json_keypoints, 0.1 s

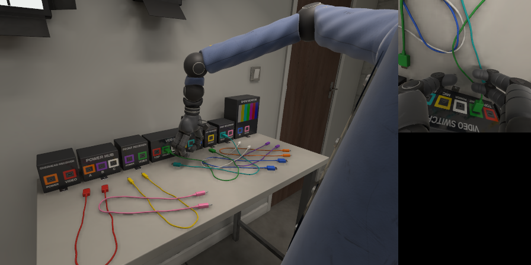R 780 -200 44, 11 3 -99, -29 96 0, 27, tips 0 -26 159, 15 24 160, -15 24 160. Base. Camera 82 250 423, 77 -55 -33, -58 -81 0
{"arm": {"points": [767.3, -203.5, 163.5, 786.9, -222.5, 44.2, 773.4, -177.0, 44.2], "thumb": [0.0, -25.8, 158.9], "index": [15.2, 23.9, 159.9], "middle": [-15.2, 24.4, 159.8]}, "base": [0.0, 0.0, 0.000]}

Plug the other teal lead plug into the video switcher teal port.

{"arm": {"points": [766.8, -196.8, 163.0, 787.4, -214.7, 43.7, 771.0, -169.7, 43.8], "thumb": [0.0, -26.7, 159.3], "index": [15.2, 24.0, 159.9], "middle": [-15.2, 24.8, 160.0]}, "base": [-0.1, 0.0, 0.000]}
